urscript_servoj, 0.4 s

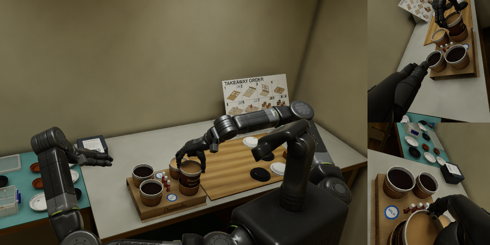R joints 118 28 -95 110 83 -61 47, 457 19 158, 0 0 -100, 75 66 0, 76, tips 15 1 125, 24 92 126, 6 91 126, -10 43 56, -22 42 51. L joints 98 63 -59 72 111 -98 -47, 501 399 220, 0 0 -100, -43 90 0, 30, tips 56 -104 75, 26 -143 96, 4 -153 102, -18 -145 97, -40 -123 85. Torso joints 222. Base. Camera -311 611 933, 70 -49 -51, -54 -84 7
servoj([2.0631, 0.4840, -1.6663, 1.9218, 1.4543, -1.0611, 0.8240]) # right
rq_move(53) # right
set_thumb([0.015, 0.001, 0.125]) # right
set_index([0.024, 0.092, 0.126]) # right
set_middle([0.006, 0.091, 0.126]) # right
set_ring([-0.010, 0.043, 0.056]) # right
set_little([-0.022, 0.042, 0.051]) # right
servoj([1.7118, 1.0949, -1.0275, 1.2495, 1.9311, -1.7124, -0.8269]) # left
rq_move(176) # left
set_thumb([0.056, -0.104, 0.075]) # left
set_index([0.026, -0.143, 0.096]) # left
set_middle([0.004, -0.153, 0.102]) # left
set_ring([-0.018, -0.145, 0.097]) # left
set_little([-0.040, -0.123, 0.085]) # left
set_torso([0.222])
set_base([0.000, 0.000, 0.0000])

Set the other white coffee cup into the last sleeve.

servoj([2.0041, 0.4826, -1.7314, 1.9601, 1.3378, -1.0023, 0.8906]) # right
rq_move(92) # right
set_thumb([0.015, 0.017, 0.126]) # right
set_index([0.023, 0.084, 0.126]) # right
set_middle([0.006, 0.083, 0.124]) # right
set_little([-0.021, 0.042, 0.051]) # right
servoj([1.7110, 1.0956, -1.0276, 1.2507, 1.9314, -1.7117, -0.8269]) # left
rq_move(177) # left
set_thumb([0.055, -0.104, 0.075]) # left
set_base([0.000, 0.000, -0.0001])
